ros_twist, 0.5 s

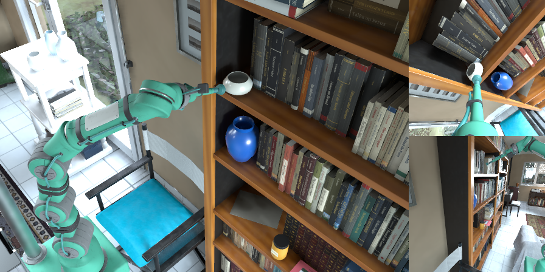R 583 -210 1556, 89 15 -44, -20 -73 -66, 40. Camera -112 -881 2264, 50 54 -68, 73 -69 -1

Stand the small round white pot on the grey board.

twist: {linear: {x: 0.069, y: 0.025, z: -0.050}, angular: {x: 0.00, y: 0.00, z: 0.00}}
gripper: {position: 0.000}
